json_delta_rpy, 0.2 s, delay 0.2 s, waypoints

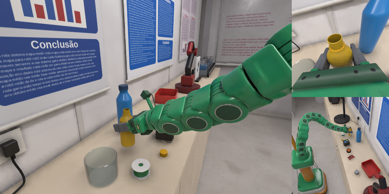R 786 182 116, 93 -7 -35, -7 -100 -1, 58. Camera 464 627 404, 43 -85 -32, -90 -45 -1

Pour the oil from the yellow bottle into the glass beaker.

{"arm": {"position": {"x": -54.8, "y": 59.2, "z": 39.9}, "rotation": {"roll": 14.9, "pitch": 4.5, "yaw": 15.2}, "grip": 0.51}}
